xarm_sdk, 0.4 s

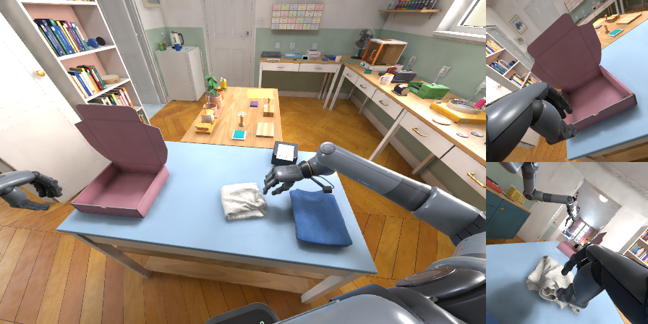R 469 -213 78, 8 49 -87, 15 86 49, 14, tips 17 25 124, 25 67 125, 6 44 75, -13 41 66. L 517 442 194, 10 -3 -99, -98 19 -10, 21, tips 17 -28 124, 25 -65 124, 6 -65 125, -14 -66 121. Base. Head -14 43. Camera 130 -20 578, 71 -18 -68, -25 -97 0
right.set_servo_cartesian([469.1, -213.1, 78.2, 150.4, -0.2, 170.0])
right.set_gripper_position(124)
right.move_thumb(16.7, 24.9, 123.6)
right.move_index(25.3, 67.0, 125.0)
right.move_middle(5.6, 43.9, 74.9)
right.move_ring(-13.1, 40.5, 66.3)
left.set_servo_cartesian([516.6, 441.7, 194.3, -174.3, -0.8, -100.9])
left.set_gripper_position(188)
left.move_thumb(16.9, -27.7, 123.7)
left.move_index(25.2, -65.5, 124.4)
left.move_middle(5.6, -65.4, 124.5)
left.move_ring(-14.2, -65.7, 121.2)
base.move(0.0, 0.0, 0.0)
head.move(-14.3, 43.0)

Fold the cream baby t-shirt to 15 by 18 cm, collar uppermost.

right.set_servo_cartesian([459.2, -195.7, 60.7, 148.6, -0.1, 169.9])
right.set_gripper_position(123)
right.move_thumb(16.6, 25.0, 123.6)
right.move_index(25.5, 66.9, 125.1)
right.move_middle(5.6, 43.7, 74.4)
right.move_ring(-13.5, 40.6, 66.0)
left.set_servo_cartesian([516.9, 441.5, 194.4, -174.3, -0.8, -100.9])
left.set_gripper_position(190)
left.move_thumb(16.9, -27.1, 123.5)
left.move_index(24.8, -65.8, 124.4)
left.move_middle(5.6, -65.3, 124.6)
left.move_ring(-13.7, -65.8, 121.2)
head.move(-14.2, 42.9)
